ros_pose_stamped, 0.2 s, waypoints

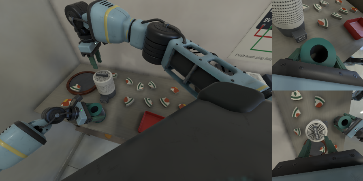R 643 -85 1022, -1 0 -100, -79 61 0, 45. L 507 9 814, 7 -74 -66, -100 -8 -1, 82. Base. Head -30 51. Camera 159 -38 1350, 54 -31 -78, -50 -87 0
right_pose: {position: {x: 0.6427, y: -0.0852, z: 1.0216}, orientation: {x: 0.442, y: -0.897, z: 0.000, w: 0.004}}
right_gripper: {position: 0.0454}
left_pose: {position: {x: 0.5070, y: 0.0093, z: 0.8136}, orientation: {x: 0.671, y: -0.618, z: 0.304, w: 0.275}}
left_gripper: {position: 0.0821}
base: {forward: 0.0000, left: 0.0000, turn_left: 0.000}
head: {pan: -0.521, tilt: 0.894}

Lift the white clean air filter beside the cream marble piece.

right_gripper: {position: 0.0458}
left_pose: {position: {x: 0.5033, y: 0.0032, z: 0.8316}, orientation: {x: 0.676, y: -0.612, z: 0.307, w: 0.272}}
left_gripper: {position: 0.0721}
base: {forward: -0.0001, left: 0.0000, turn_left: 0.000}
head: {pan: -0.520, tilt: 0.894}
